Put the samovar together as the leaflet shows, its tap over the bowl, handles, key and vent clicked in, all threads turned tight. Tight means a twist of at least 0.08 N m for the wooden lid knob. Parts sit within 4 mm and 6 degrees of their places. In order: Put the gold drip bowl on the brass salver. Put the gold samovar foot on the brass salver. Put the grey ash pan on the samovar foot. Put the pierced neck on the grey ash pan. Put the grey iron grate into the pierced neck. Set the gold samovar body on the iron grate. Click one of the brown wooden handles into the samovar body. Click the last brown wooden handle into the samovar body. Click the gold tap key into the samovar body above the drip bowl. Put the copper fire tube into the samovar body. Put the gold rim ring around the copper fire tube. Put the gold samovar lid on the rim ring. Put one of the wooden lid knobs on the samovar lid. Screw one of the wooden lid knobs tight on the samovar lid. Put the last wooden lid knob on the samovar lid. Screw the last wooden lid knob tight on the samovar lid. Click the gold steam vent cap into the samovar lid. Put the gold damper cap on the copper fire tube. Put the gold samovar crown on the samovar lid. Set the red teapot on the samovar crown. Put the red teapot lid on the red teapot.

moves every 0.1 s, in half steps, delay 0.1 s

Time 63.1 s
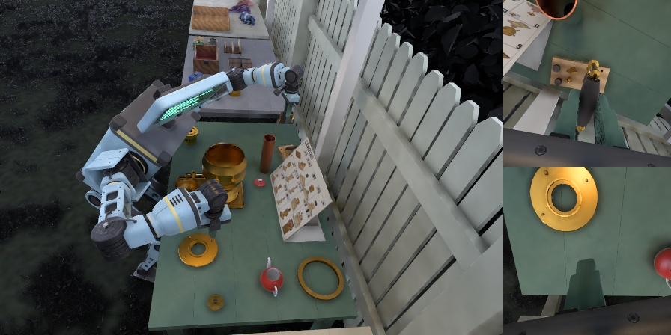C541 R487730426500600501595500530000e420687391 L566705595501600501474499596019e502678630

L429488398499506501500e500488492
L426490398499506501500e502482483
L426490395499506501500e505480474
L426490395499506501500
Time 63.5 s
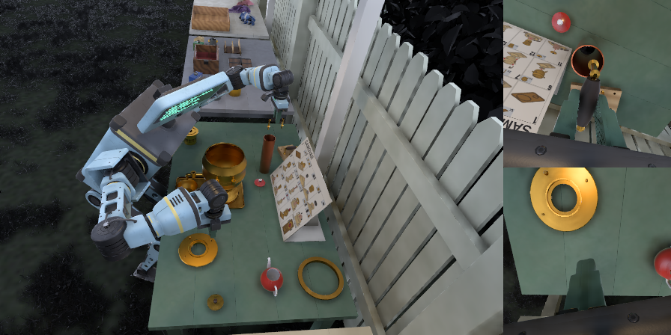C541 R487730426500600501595500530000e420687391 L550702573501600501478499598019e502676628

L427490396499506501500
L427490396499506501500
L426490395499506501500e509472440
L427490396499506501500
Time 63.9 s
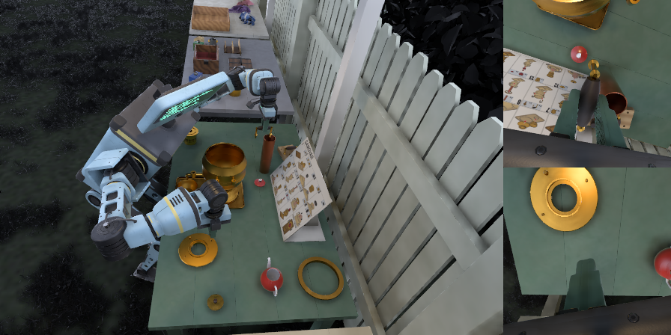C541 R487730426500600501595500530000e420687391 L533700550501600501483499598019e505671619

L426488398499506501500
L427488396499506501500
L429488398500508500500e497472418
L429490398500510500500e490470414
